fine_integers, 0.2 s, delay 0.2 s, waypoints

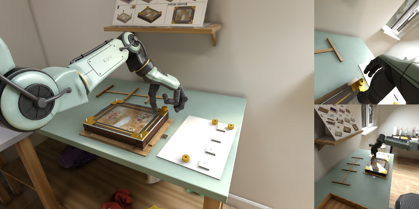R 643 199 74, 0 -1 -100, 84 -54 1, 59, tips 20 16 149, 31 94 150, 8 94 150, -13 48 79. Base. Camera 242 -281 411, 53 71 -46, 79 -61 -3
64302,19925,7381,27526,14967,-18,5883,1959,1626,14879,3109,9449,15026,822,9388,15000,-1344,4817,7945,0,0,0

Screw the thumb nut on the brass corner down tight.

63965,21241,7448,25168,18807,36,4084,1956,2577,14881,3110,8453,15026,822,8290,14999,-1345,4816,7956,15,0,-8
